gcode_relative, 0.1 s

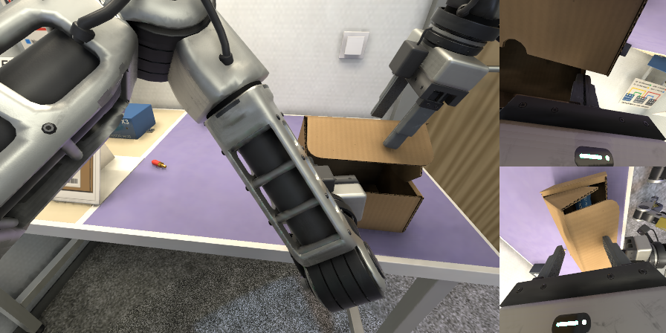R 516 -73 197, 16 25 -96, -96 -18 -20, 72. L 475 39 121, 96 28 -6, -28 95 -9, 2. Base. Head 18 34. Camera 124 28 347, 78 26 -56, 31 -95 0

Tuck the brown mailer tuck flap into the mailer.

T1 G91 G1 X0.0 Y0.0 Z0.0 A0.0 B0.0 C0.0 S72.0
T2 G91 G1 X0.1 Y-0.6 Z0.4 A0.0 B0.0 C0.0 S15.8
